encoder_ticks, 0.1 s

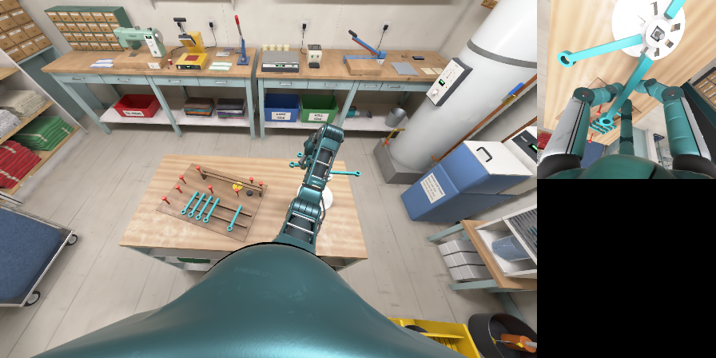R joints 20 42 78 17 -83 164, 618 -149 1068, -1 8 -100, -100 -2 0, 22, tips 0 -14 152, 19 11 153, -19 11 153. Torso joints 798. Base. Head 3 55. Camera 103 2 1682, 57 3 -82, 5 -100 0
2273,2521,2936,2238,1103,3917,22,0,-14,152,19,11,153,-19,11,153,798,0,0,2048,2081,2672

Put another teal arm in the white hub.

2276,2516,2920,2237,1130,3906,7,0,-9,150,16,9,152,-17,10,152,798,0,0,2048,2082,2672
